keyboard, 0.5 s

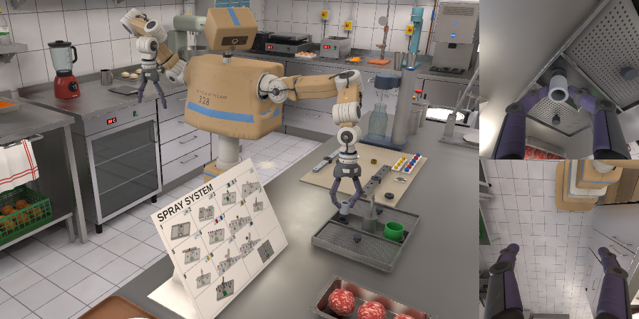R -364 485 1703, 0 100 0, 82 0 -57, 126, tips 0 -74 146, 0 74 147. L 363 693 1222, 1 99 -17, 99 1 17, 24, tips 0 20 145, 0 -21 146. Base. Camera 774, 0 40 92, 100 -1 0

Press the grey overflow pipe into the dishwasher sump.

L> a1 f7 x15
